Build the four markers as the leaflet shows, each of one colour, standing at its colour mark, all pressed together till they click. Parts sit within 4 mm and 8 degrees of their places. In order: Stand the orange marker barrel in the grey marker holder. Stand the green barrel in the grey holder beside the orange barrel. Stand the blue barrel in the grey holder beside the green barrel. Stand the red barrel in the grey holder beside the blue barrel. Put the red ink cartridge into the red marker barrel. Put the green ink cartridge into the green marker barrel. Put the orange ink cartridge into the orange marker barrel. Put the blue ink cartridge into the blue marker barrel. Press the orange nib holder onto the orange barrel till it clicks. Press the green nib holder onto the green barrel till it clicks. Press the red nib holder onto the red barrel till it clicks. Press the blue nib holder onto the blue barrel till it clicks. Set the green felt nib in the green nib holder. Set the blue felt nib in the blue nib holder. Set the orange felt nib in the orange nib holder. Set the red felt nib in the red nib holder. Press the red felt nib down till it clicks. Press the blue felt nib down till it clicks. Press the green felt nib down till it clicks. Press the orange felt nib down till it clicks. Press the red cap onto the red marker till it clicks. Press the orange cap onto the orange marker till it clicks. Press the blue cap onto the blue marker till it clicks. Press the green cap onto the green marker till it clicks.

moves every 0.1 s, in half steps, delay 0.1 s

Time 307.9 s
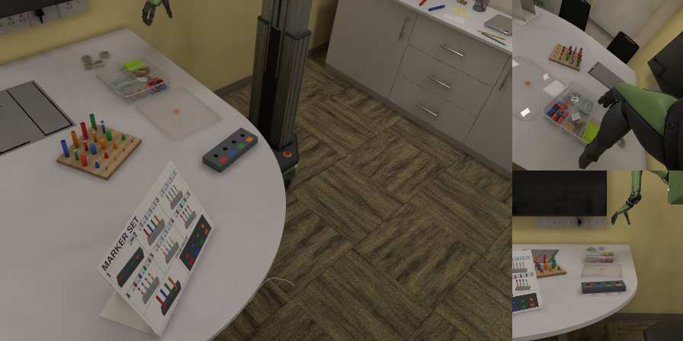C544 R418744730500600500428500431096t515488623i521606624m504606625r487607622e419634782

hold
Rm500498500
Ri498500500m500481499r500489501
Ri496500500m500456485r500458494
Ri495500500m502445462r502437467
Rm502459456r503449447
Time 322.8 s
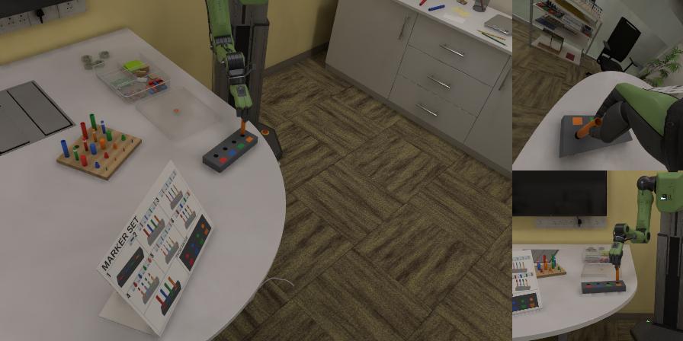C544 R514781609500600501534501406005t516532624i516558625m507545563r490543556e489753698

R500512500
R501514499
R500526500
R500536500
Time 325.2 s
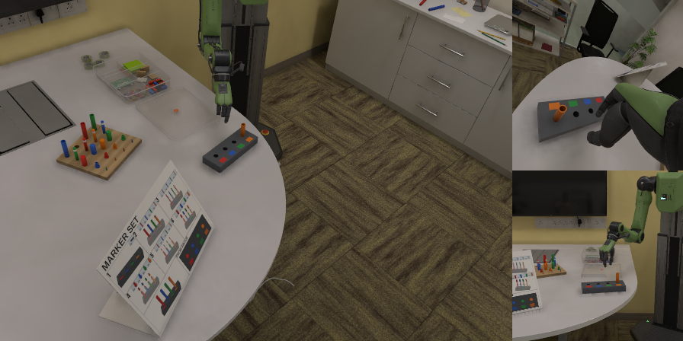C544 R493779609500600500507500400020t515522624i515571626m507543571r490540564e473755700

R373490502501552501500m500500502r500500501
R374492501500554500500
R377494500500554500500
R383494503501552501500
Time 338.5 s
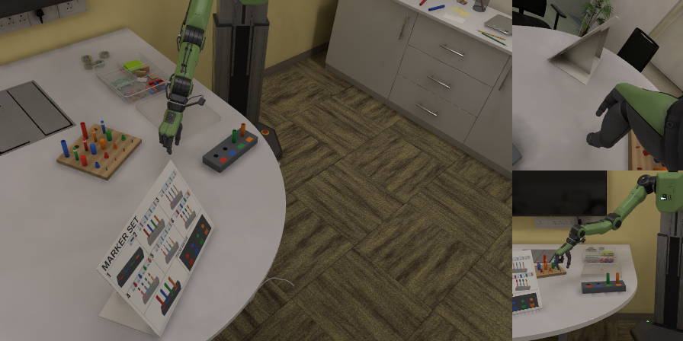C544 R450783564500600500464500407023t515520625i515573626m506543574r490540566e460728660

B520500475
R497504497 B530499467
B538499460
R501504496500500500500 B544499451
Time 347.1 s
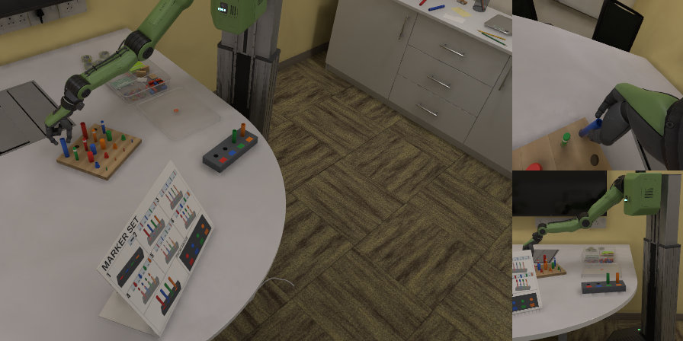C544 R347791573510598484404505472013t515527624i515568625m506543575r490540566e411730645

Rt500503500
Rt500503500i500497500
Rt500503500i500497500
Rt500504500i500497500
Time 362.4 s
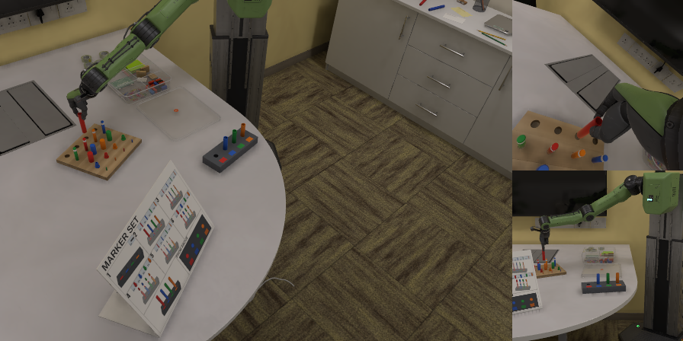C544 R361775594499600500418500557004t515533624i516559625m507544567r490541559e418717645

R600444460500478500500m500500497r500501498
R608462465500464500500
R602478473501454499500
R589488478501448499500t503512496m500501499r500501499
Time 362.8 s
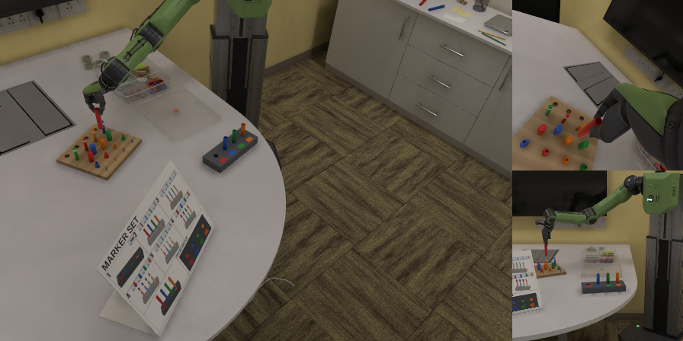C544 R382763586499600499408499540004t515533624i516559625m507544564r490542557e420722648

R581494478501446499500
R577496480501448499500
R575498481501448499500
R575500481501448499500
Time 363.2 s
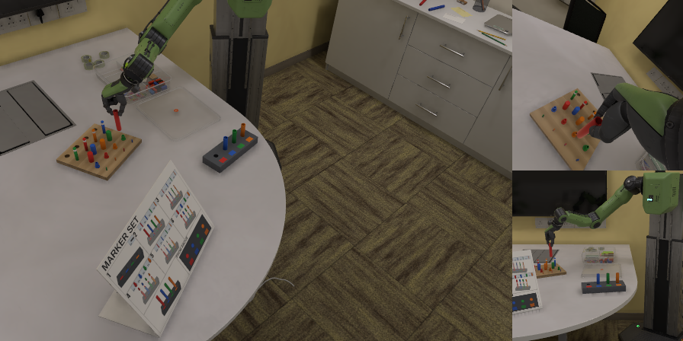C544 R400762582500600500400500501004t516533624i516560625m507545563r490543556e422730654

R577500483499448499500
R580502482499448499500
R581502484500448500500
R584504484500448500500
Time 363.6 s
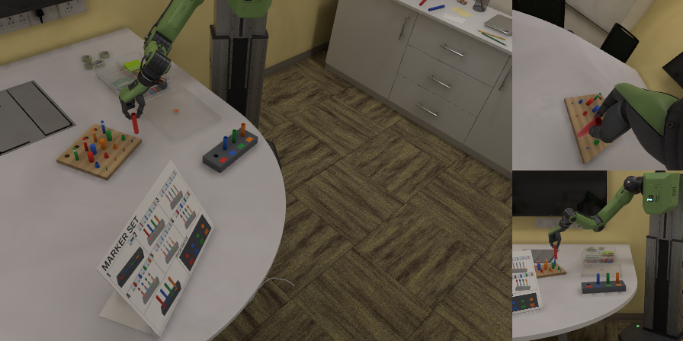C544 R416762579500600500407500462004t516533624i516560625m507545563r490543556e426735658

R588506485500448500500
R591508485500448500500
R595510486500448500500
R601510485500448500500
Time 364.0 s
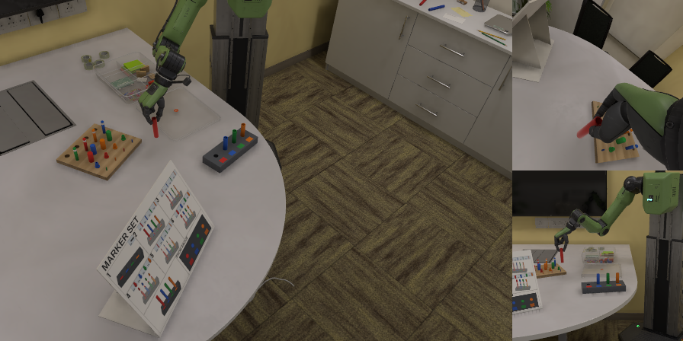C544 R435763576499600500430500429004t516533624i516560625m507545563r490543556e434741660

R605512487500448500500
R610516488499448499500
R614520489499450499500
R617524494501450499500
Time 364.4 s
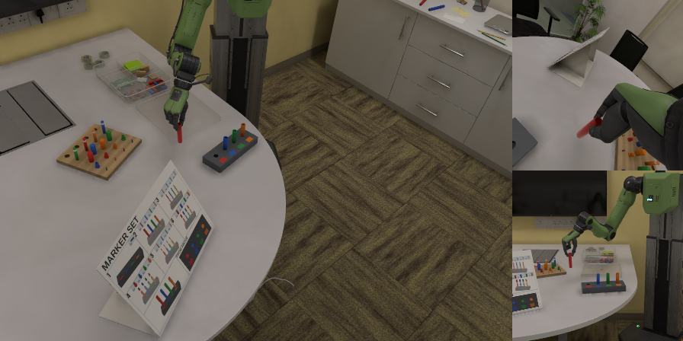C544 R458766573500600500463499407004t516533624i516560625m507545563r490543556e447748661

R616528499500452500500
R609530503500456500500
R590532510500464500500
R566532516499474499500
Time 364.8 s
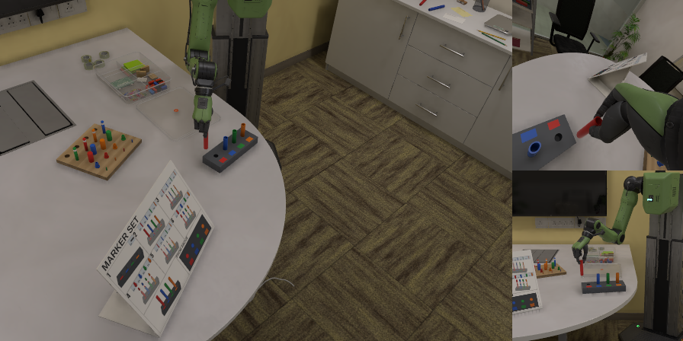C544 R481772573500600500497500400004t516533624i516560625m507545563r490543556e465752663

R539530516499484499500
R518524513
R507514507501498499500
R503508503
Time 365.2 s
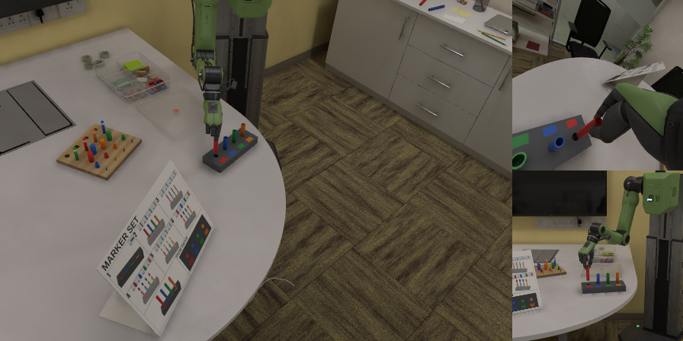C544 R488778576500600499507499400004t516533624i516560625m507545563r490543556e471754667

hold
R500502500
hold
hold
hold
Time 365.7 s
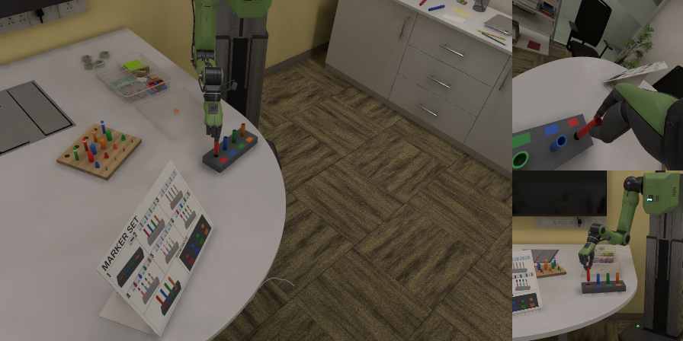C544 R489779576500600500507500400004t516533624i516560625m507545563r490543556e471754668

R501512501
R501522501497498500500
R500522503
R500514503496500499500
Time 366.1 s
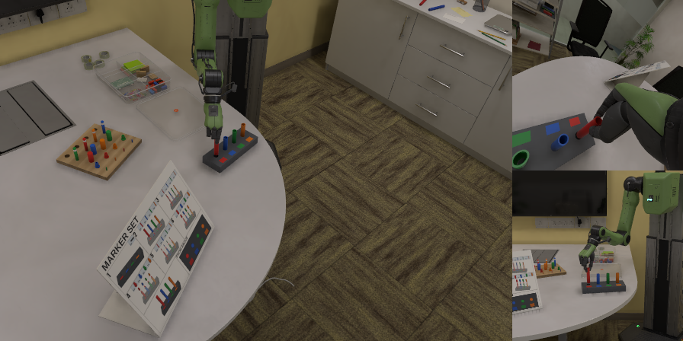C544 R489782576500600499508499400004t516533624i516560625m507545563r490543556e471755669

R500512500
R500514500
R500524500
R500534500500498500500
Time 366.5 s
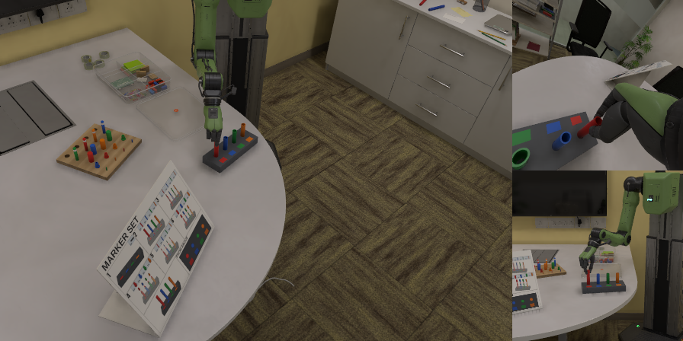C544 R489785576501600497508497400004t516533624i516560625m507545563r490543556e471755671

R500530500
R500518500
R500508500
hold
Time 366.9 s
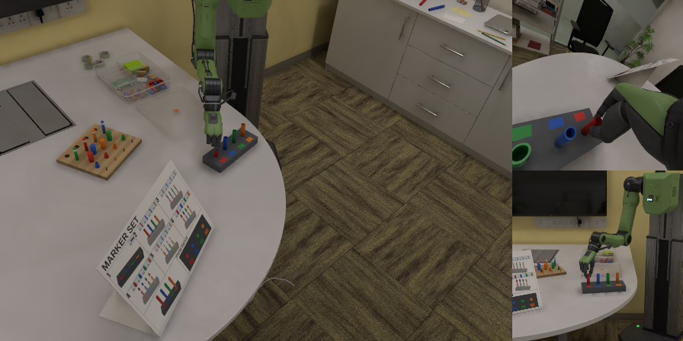C544 R489790576500600497509497400004t516533624i516560625m507545563r490543556e471755672

hold
Rt502509498i501491497
R500498500t501503499i500497499
R500496500t500499500i500501500
R500492500t500498500i500502500
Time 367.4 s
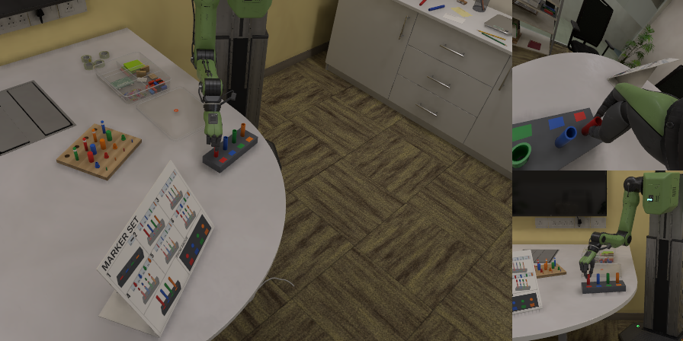C544 R489791576500600497509497400005t516532624i516560625m507545563r490543556e471756672

R500478500500500500500t500497500i500503500
R497460500500502500500t500496500i500504500
R476446500500510500500t500496500i500505500m500500502r500498504
R449444500500520500500i499504500m500499507r500497506
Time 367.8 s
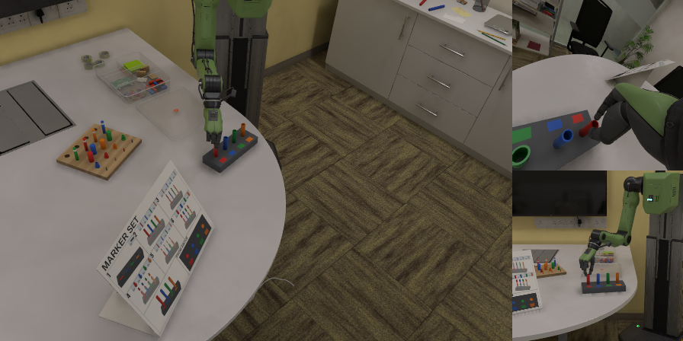C544 R488786576500600497508497400010t516529624i516563625m507545563r490543556e471755671

R415458502500532500500m500498508r500497507
R387476504501544501500t499499500m499499507r500499506
R373488505503550500500m499500505
R373490502500552500500m500500502r500501503
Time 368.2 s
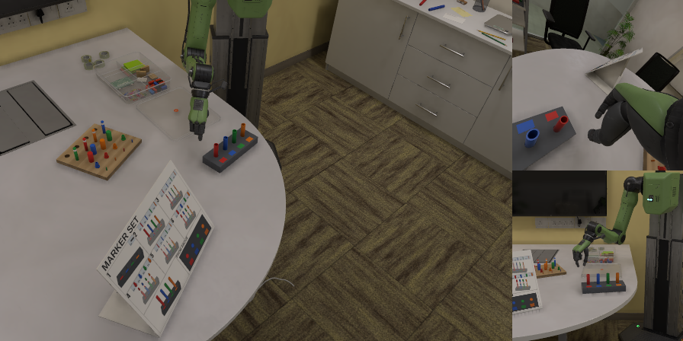C544 R471777577500600498485498401014t515526624i515567625m507543571r490539563e458754670

R375492502500552500500m500501502
R380496503501552501500
R384498504501552501500
R390498504501552501500
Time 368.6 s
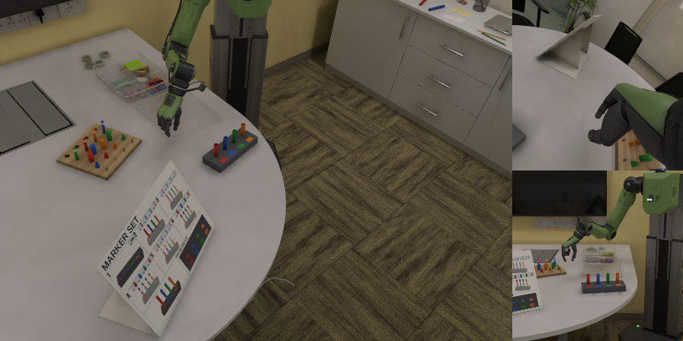C544 R445775577500600498448498415015t515526624i515568625m506543574r490540566e440748669

R393498504500554500500
R397498502500554500500
R401500503501552501500
R401502506501552501500
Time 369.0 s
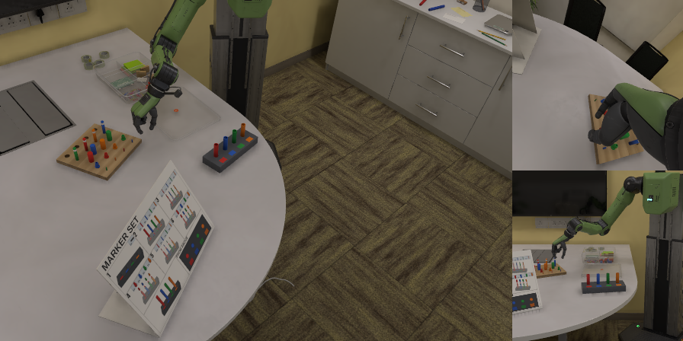C544 R422775578500600499418499442015t515526624i515568625m506544574r490540566e430741665

R400502505500552500500
R397502505500552500500
R390506504500550500500
R383510506500546500500
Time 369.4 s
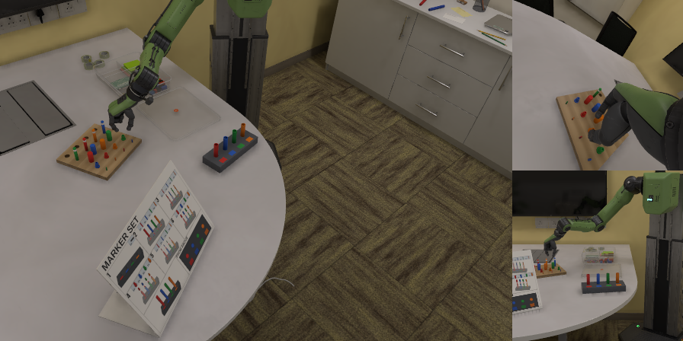C544 R400776578500600500402500479015t515526624i515568625m506544574r490540566e425734658

R383512506500534500500
R390516507500518500500
R407520506499504501500
R431524506499492501500
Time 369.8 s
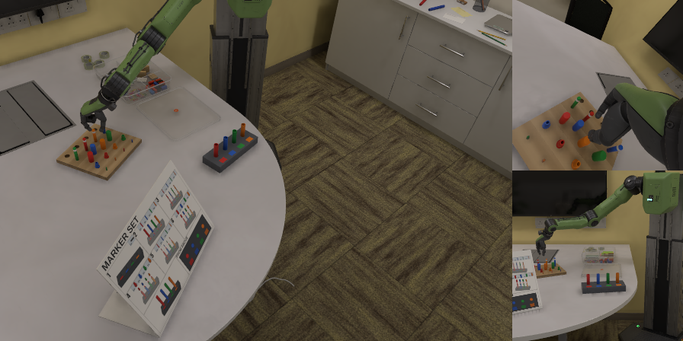C544 R375780579501600501400501505015t515526624i515568625m506544574r490540566e422725649

R459524504500488503500
R483524501499488501500
R497516500499492501500
R501508501
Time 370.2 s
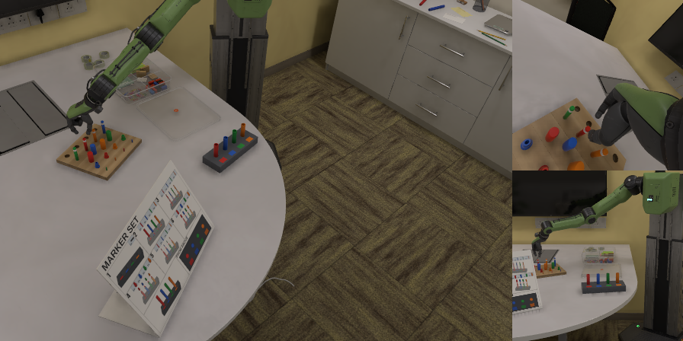C544 R364785579500600500400500499015t515526624i515568625m506544574r490540566e421721646

R501502499500498500500
R501502499
hold
hold
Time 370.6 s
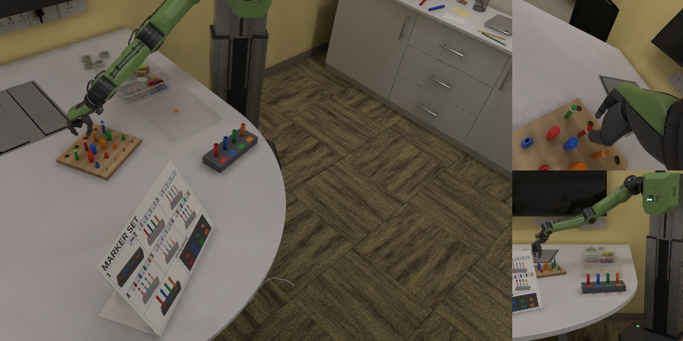C544 R364786579500600500400500497015t515526624i515568625m506544574r490540566e421722646

hold
R500514500500494500500t500504500i500496500
R500528500500488500500i500495500
R501528501500488500500t500504500i500495500
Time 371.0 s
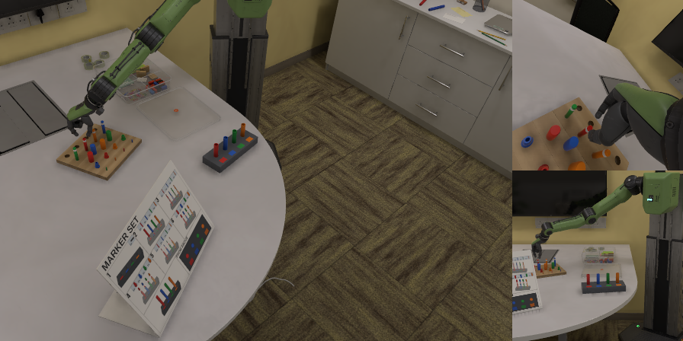C544 R364787579500600500400500496014t515526624i515567625m506544574r490540566e421722646

R501520501500492500500t500504500i500494500
R500512500500494500500i500495500
R500506500t500504500i501494500
R500502500t500504500i501494500
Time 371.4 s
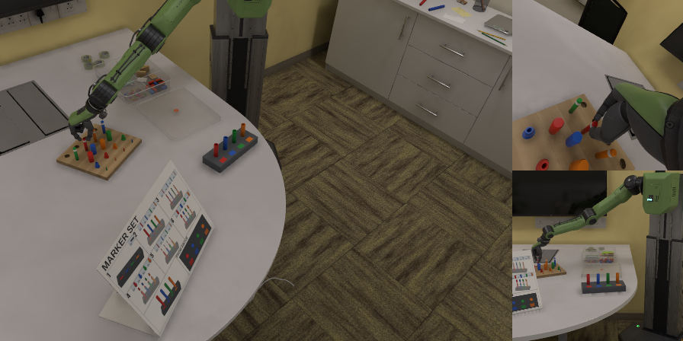C544 R364792579500600500401500489005t515532624i515560626m506544574r490540566e422723646

Rt500504500i501494500
Rt500502499i500496498
Rt501507497i501492496m500500498r500500498
Rt501513496i502488495m500500497r500500497
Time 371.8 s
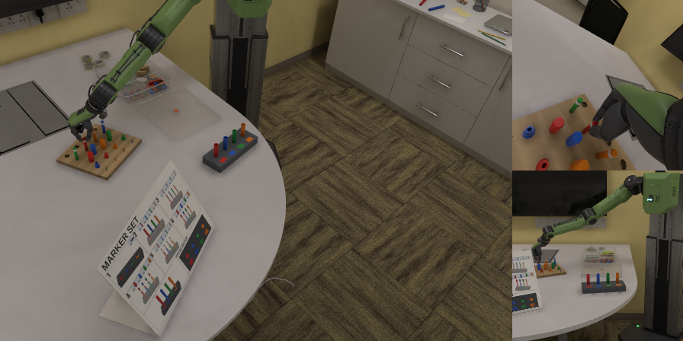C544 R364793579500600500401500488002t515533625i516556626m506544574r490540566e422723646

Rm500500497
R500496500m500500497r500500497
R500480500499508501500t502512496m500500497r500500497
R503458500499516501500m500500497
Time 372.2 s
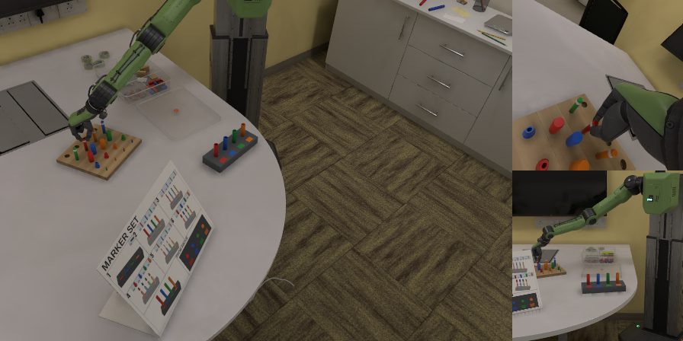C544 R364792579500600500401500488001t515534624i516556625m506544571r490540563e422723646

R511434499500524500500m500500497r500500497
R524420500501528499500
R558418498501524499500i502488495m500500497r500501497
R589426499500514500500
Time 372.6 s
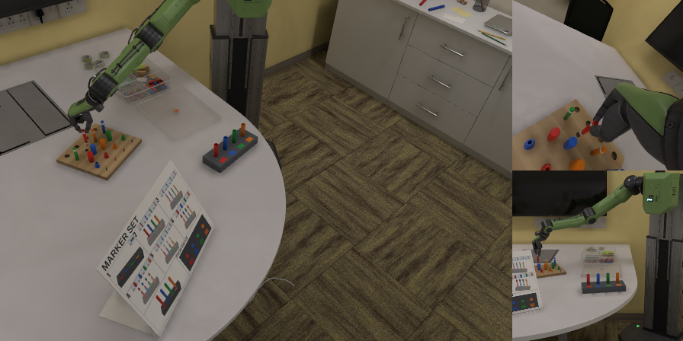C544 R367780579500600500400500505001t515535624i516556626m506544567r490540559e420722647

R610442499500498500500
R618456500501482499500m500500497r500501498
R619466498501466499500
R616472496501454499500
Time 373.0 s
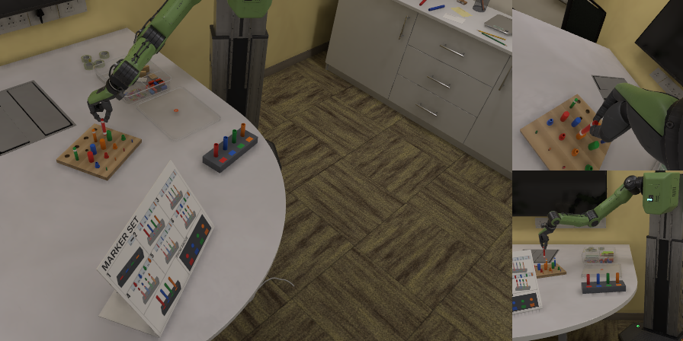C544 R389766579499600499400499505001t515534624i516556625m506544565r490542557e422727652

R612480495503450497500
R606484495503448497500
R602488494501446499500
R599490494501446499500
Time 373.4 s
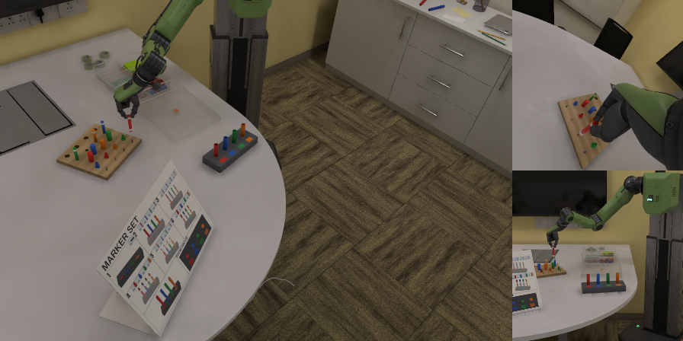C544 R412761579499600500405499469001t515534624i516556625m506544563r490542556e426734657

R597492495501448499500
R600492495499448499500
R600494495499448499500
R602496497501448499500
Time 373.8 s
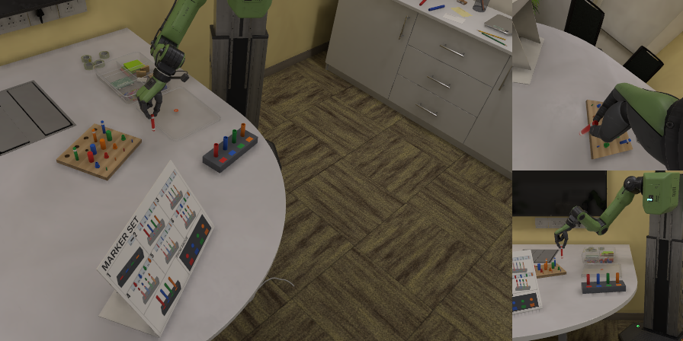C544 R433758578500600500424499434001t515534624i516556625m506544563r490542556e433741660

R605498496501448499500
R607498493500448500500
R610500496500448500500
R613502496500450500500
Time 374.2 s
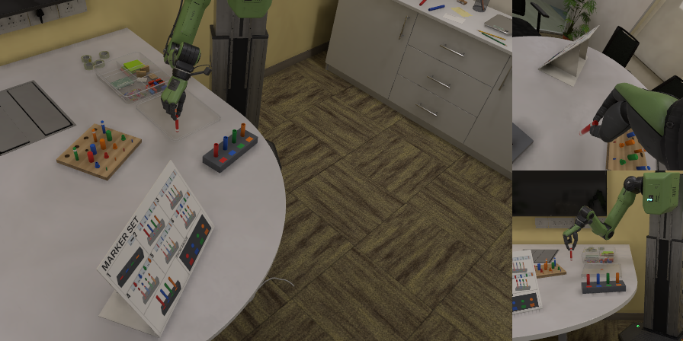C544 R455758577499600500456500410001t515534624i516556625m506544563r490542556e446747660

R610508496500452497500
R607512496500454500500
R592516499500460500500
R571520499500470500500
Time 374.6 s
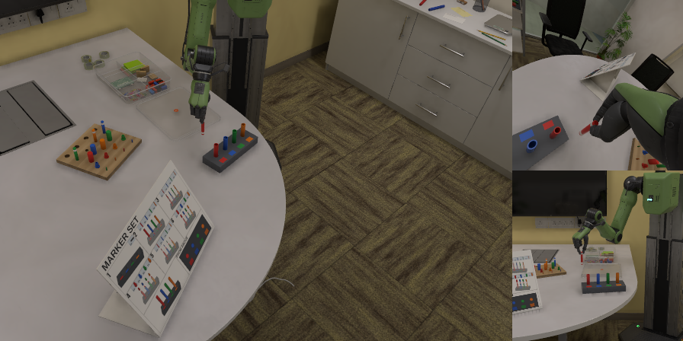C544 R478759576500600500492500400001t515534624i516556625m506544563r490542556e464751660

R544526499500482500500
R520526502
R507518501499498499500
R503508500
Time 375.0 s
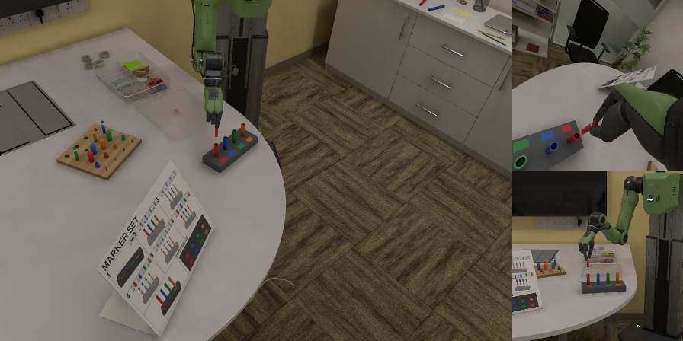C544 R488764576500600500507500400001t515534624i516556625m506544563r490542556e472752662

hold
hold
hold
R499514501
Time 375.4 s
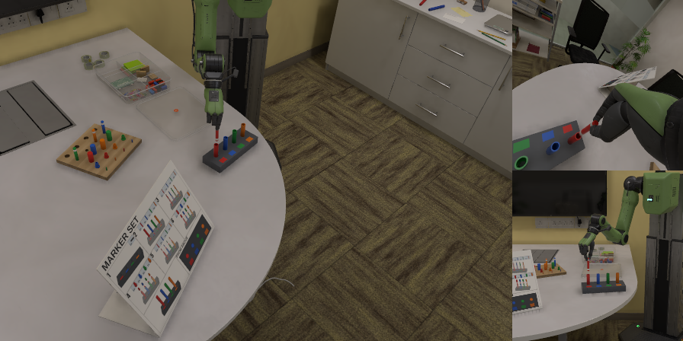C544 R489765576500600499507499400001t515534624i516556625m506544563r490542556e472752663

R497524500501502499500
R497524500
R500516500500500500500
R500512500
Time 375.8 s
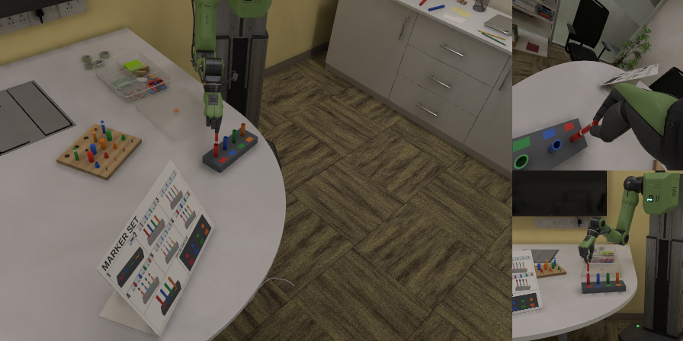C544 R488770576500600500506500400001t515534624i516556625m506544563r490542556e472753664

R500516500
R500532500
R501546501500498500500
R501554501
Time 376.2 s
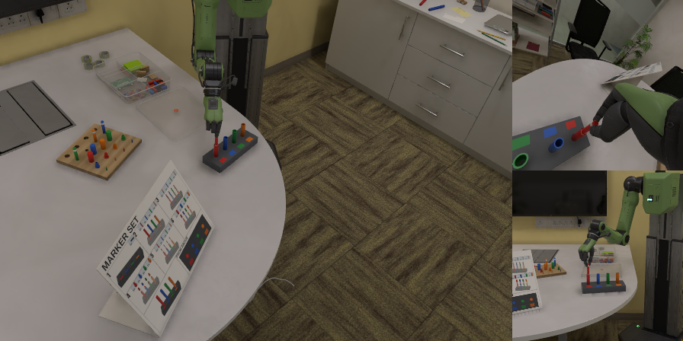C544 R489775576500600500507500400001t515534624i516556625m506544563r490542556e471754666

R500554500
R500538500
R500516500
hold
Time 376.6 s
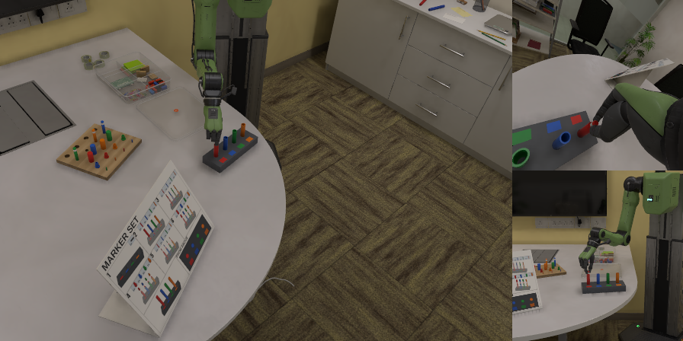C544 R489784576500600500508500400001t515534624i516556625m506544563r490542556e471755670

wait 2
R500498500t501506498i501494498
Rt500499500i500499500
R500496500t500499500i500501500
R499494499t500498500i500503500
R488486492500504500500t500497500i499504500
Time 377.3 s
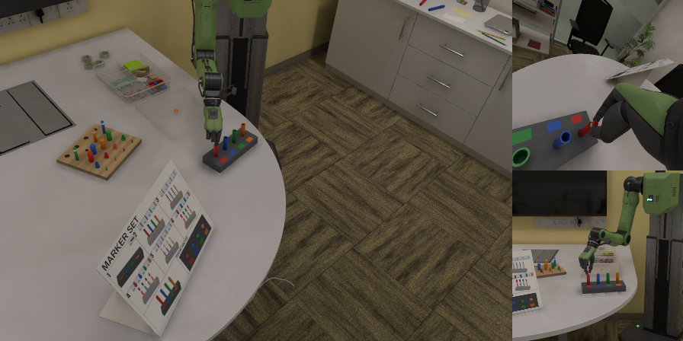C544 R489784576500600500508500400003t515532624i516557625m506544563r490542556e471755670

R473480482500510500500t500492500i499510500m500500502r500499502
R448484468500520500500t500492500i499511500m500497504r500499505
R425492455500528500500m500499507r500499505
R409498443500534500500m500500504r500499506
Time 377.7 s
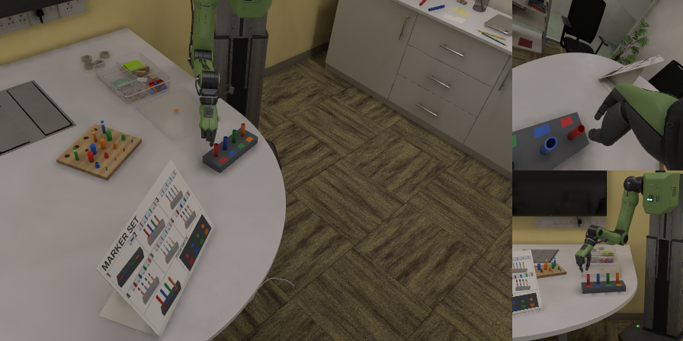C544 R482781572500600500499500400014t515526624i515566625m506543565r490541558e467753666

R398502437500536500500m500500503r500499505
R394506436500536500500m500500502r500499504
R391508436500534500500m500500502
R391510436499530501500m500500502r500500501
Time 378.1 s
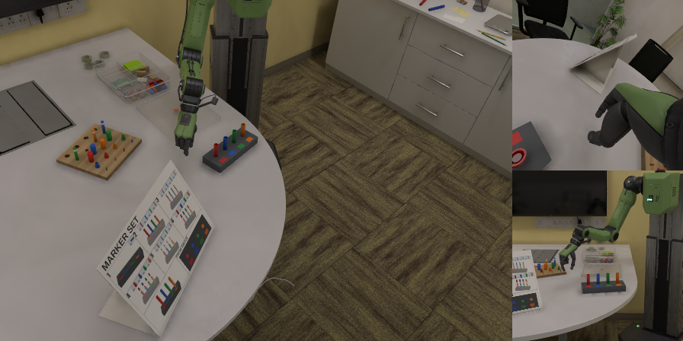C544 R462782559501600500473501404018t515523624i515570625m506542570r490540565e457747654

R393512437499526501500m500500502
R403512444499520501500m500500502
R415510451499516501500
R431508463499510501500m500501502
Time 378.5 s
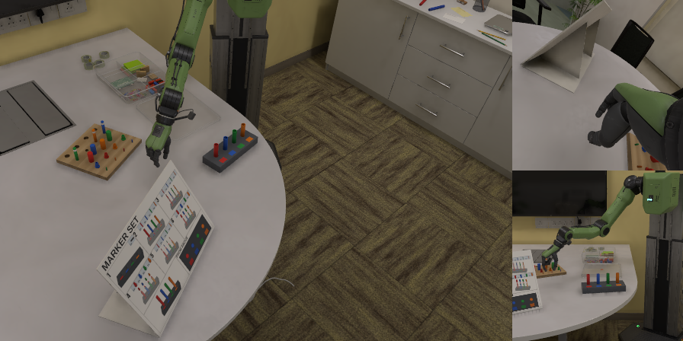C544 R440785545500600500455501411018t515523624i515570625m507542572r490540566e450736641

R450506472499506501500
R472504486
hold
hold
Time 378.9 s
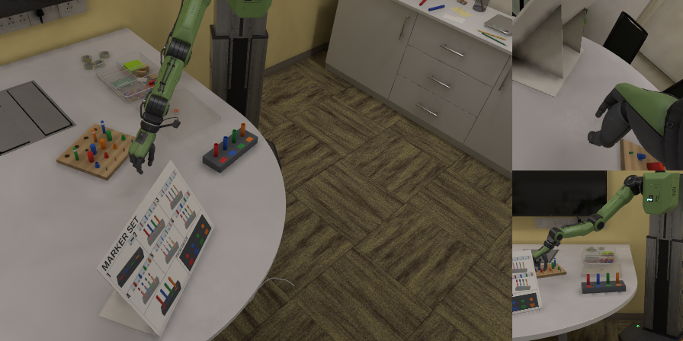C544 R429786539500600500450500414018t514523624i515570625m507543574r490540566e449727633

hold
B500500499
R500500500 B503500492
B509500477
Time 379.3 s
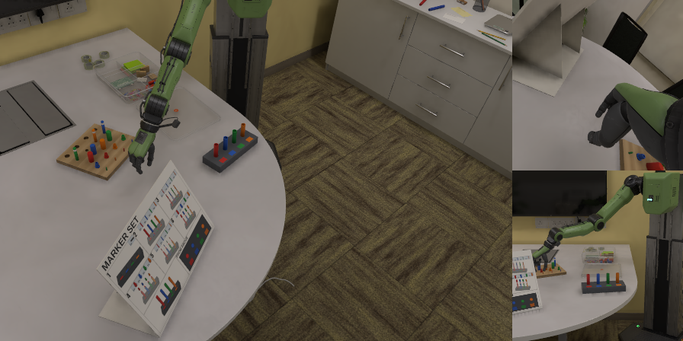C544 R428786539500600500450500414018t514523624i515570625m507543574r490540566e449728633

R497500500 B516499461
B521499448
B524499439
R500502500 B526498433
